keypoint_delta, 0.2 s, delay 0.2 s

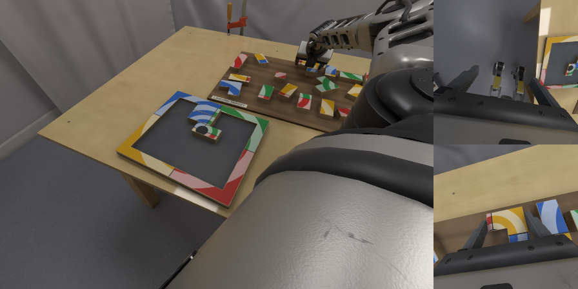R 373 396 733, 26 75 61, 92 0 -40, 79. L -327 121 87, 0 100 0, 70 0 72, 110. Base. Head -46 52. Camera 1189, 0 78 62, 100 0 0

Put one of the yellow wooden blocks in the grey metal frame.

R500498500510500495489500504 E501500
